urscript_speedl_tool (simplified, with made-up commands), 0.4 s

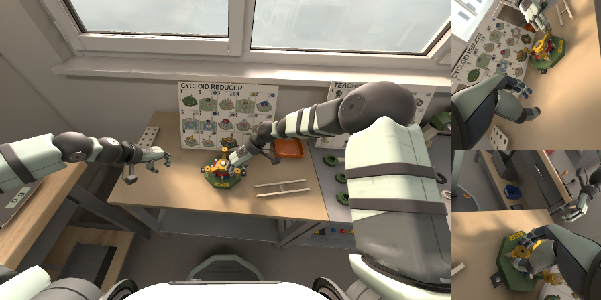R 49 565 341, -1 100 0, -95 0 -30, 29, tips 12 18 104, 20 60 105, 5 61 105, -9 33 56. L -232 524 331, 0 100 0, -71 0 -71, 29, tips 13 -19 104, 20 -60 105, 5 -60 106, -8 -34 55. Base. Head 0 52. Camera 645, 0 79 62, 100 0 0

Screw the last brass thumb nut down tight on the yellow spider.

right: speedl(in_tool([-0.003, 0.002, -0.001, 0.00, 0.00, 0.00]), a=5)
right: rq_move(235)
right: set_thumb([0.001, 0.021, 0.000])
right: set_index([0.001, -0.018, 0.000])
right: set_middle([0.000, -0.015, 0.000])
right: set_ring([0.000, 0.000, 0.000])
left: speedl(in_tool([0.000, 0.000, 0.000, 0.00, 0.00, 0.00]), a=5)
left: rq_move(164)
left: set_thumb([0.000, 0.000, 0.000])
left: set_index([0.000, 0.000, 0.000])
left: set_middle([0.000, 0.000, 0.000])
left: set_ring([0.000, 0.000, 0.000])
set_base([0.000, 0.000, 0.000])
set_head([0.00, 0.00])
